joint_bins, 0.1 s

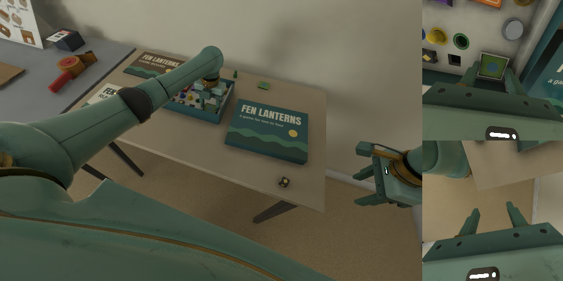R joints 29 44 -21 124 162 164 58, 385 -292 132, 1 -1 -100, 100 1 1, 60. L joints 62 17 -48 54 84 -114 62, 590 214 43, -3 0 -100, 1 -100 0, 57. Torso joints 342. Base. Camera 129 25 564, 49 20 -85, 37 -93 0

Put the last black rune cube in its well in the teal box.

128 128 128 128 128 128 128 138 129 129 128 131 131 124 131 132 128 128 128 128
